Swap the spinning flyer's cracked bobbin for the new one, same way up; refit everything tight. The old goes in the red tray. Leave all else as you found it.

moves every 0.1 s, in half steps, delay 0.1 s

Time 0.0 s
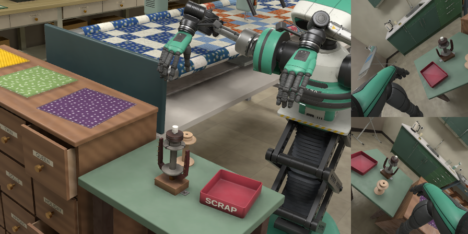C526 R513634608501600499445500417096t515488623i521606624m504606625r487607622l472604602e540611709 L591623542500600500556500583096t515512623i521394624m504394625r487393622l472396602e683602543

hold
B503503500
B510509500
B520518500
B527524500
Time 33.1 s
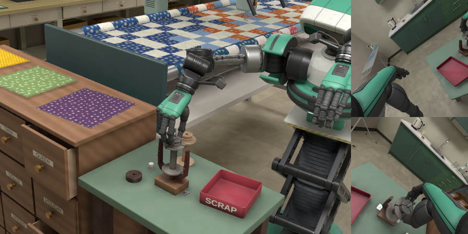C526 R512657534500600499440500420033t515521624i524569626m507569625r490540566l479539559e532631637 L608623514500600500556500583096t515512623i521394624m504394625r487393622l472396602e700606522

R500482500t502519496m499493498l501500497
R500460500i499491498r500500497
R502432500i498490497r500500497l501501498
R502414500m500493497r500500497l500500498
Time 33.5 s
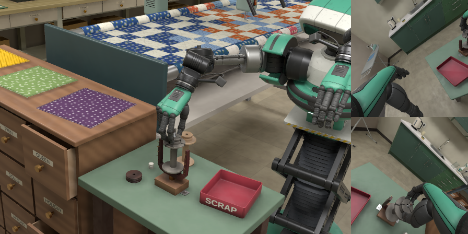C526 R511652534500600500440500420031t515524624i524570626m506569625r490540563l479539556e532628635 L608623513500600500556500583096t515512623i521394624m504394625r487393622l472396602e700606522

R500404502r500500497l500500498e508456478
R502406502e510454478
R500408502t501517496i499490498r500501497l500501498e512454475
R502414500e514458475
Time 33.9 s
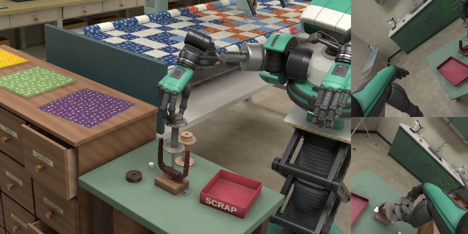C526 R512634534500600500440500420030t515523624i523569625m506568624r490540560l479540554e534620631 L608623514500600500556500583096t515512623i521394624m504394625r487393622l472396602e700606522

R500426500
R504444499r499501498l500501498
R520464496
R541482492
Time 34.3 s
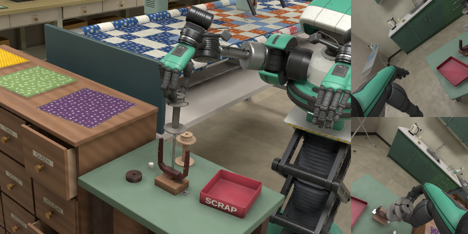C526 R512620534500600500440500420030t515523624i524569625m506569625r490541557l479541552e536614627 L608623513500600500556500583096t515512623i521394624m504394625r487393622l472396602e700606522

R572498482r500501499
R591512477
R601528473
R601542473
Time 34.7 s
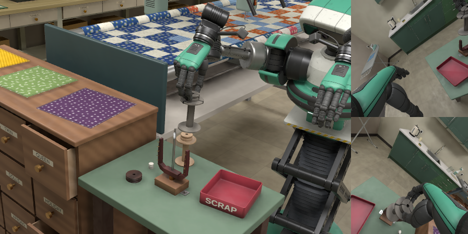C526 R527621530500600499440499420030t515523624i524569625m506569625r490542556l478541551e537615624 L608623513500600500556500583096t515512623i521394624m504394625r487393622l472396602e700606522

R593558476e505518483
R583570478e503522485
R574582482e502528487
R564594484e500538490
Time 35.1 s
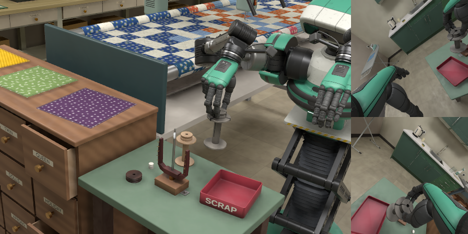C526 R545633525500600500440500420030t515523624i524569625m506569625r490542556l478541551e538620621 L608623514500600500556500583096t515512623i521394624m504394625r487393622l472396602e700606522

R550598486500500500500
R539602491
R527600493
R517592495
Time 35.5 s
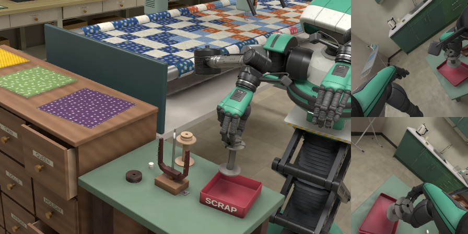C526 R555653523500600500440500420030t515523624i524569625m506569625r490542556l478541551e538628620 L608623513500600500556500583096t515512623i521394624m504394625r487393622l472396602e700606522

R508578499
R502562502e498522509
R500544500e497512507
R500530500
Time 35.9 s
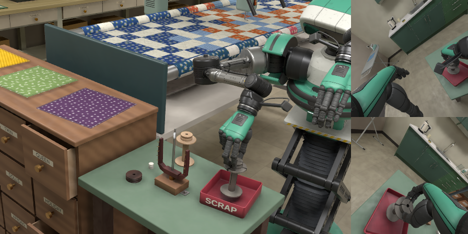C526 R556668522500600500440500420030t515523624i524569625m506569625r490542556l478541551e538634621 L608623513500600500556500583096t515512623i521394624m504394625r487393622l472396602e700606522

R500516500t500517496m501493498r500501500
R500504500
hold
hold
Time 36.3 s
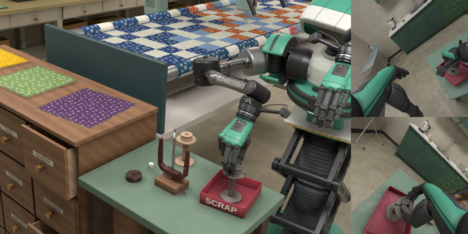C526 R556671522500600500440500420030t514523624i524569625m507569625r490543556l478541551e538634621 L608623514500600500556500583096t515512623i521394624m504394625r487393622l472396602e700606522

R500500500t500508498i499495499m500496499
R500498500t501500500i499500500m499500500
Rt500499500i500501500m500501500
R502498502t500499500i500502500m500502500
Rt500499500i500502500m500503500
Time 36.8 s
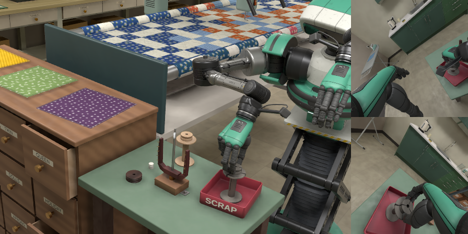C526 R556671522500600500440500420034t514521624i524571626m506570625r490543556l478541551e538634621 L608623513500600500556500583096t515512623i521394624m504394625r487393622l472396602e700606522

Rt500498500i500503500m500503500
Rt500497500i500503500m500503500
Rt500498500r500499502l500499501
Rt501499500r500500504l500499504
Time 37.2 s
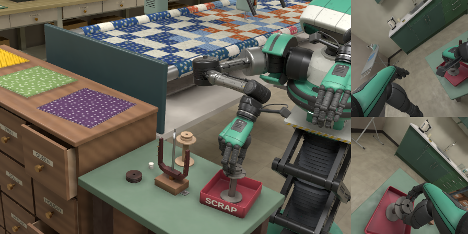C526 R556671523500600500440500420040t514519624i524574626m506574625r490543556l478541551e538634621 L608623513500600500556500583096t515512623i521394624m504394625r487393622l472396602e700606522

Rr500499504l500499503
Rr500498507l501499506
R498498500r500498505
Rr500499504
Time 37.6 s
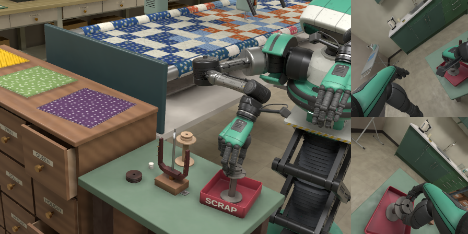C526 R556671523500600500440500420040t515519624i524574626m506574625r490540564l479540557e538634621 L608623514500600500556500583096t515512623i521394624m504394625r487393622l472396602e700606522

Rm500501500r500500502l500500502
hold
Rr500500501
hold
R500490500t500496500i500504500m500504500
R500470500
